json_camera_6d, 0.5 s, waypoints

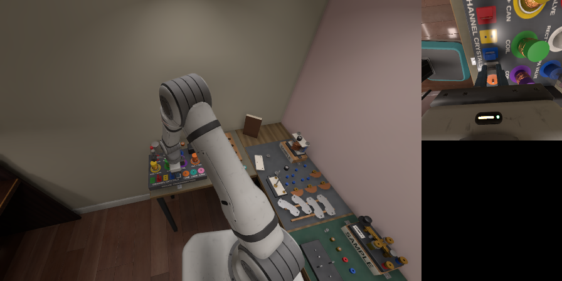R -172 169 878, 0 68 73, -23 -71 67, 19. Base. Camera 1529, 0 -69 -73
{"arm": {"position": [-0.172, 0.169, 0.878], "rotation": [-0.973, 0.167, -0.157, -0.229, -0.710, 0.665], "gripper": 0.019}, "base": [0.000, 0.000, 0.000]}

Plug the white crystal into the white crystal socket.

{"arm": {"position": [-0.171, 0.170, 0.879], "rotation": [-0.972, 0.170, -0.162, -0.235, -0.706, 0.668], "gripper": 0.034}, "base": [0.000, 0.000, 0.000]}
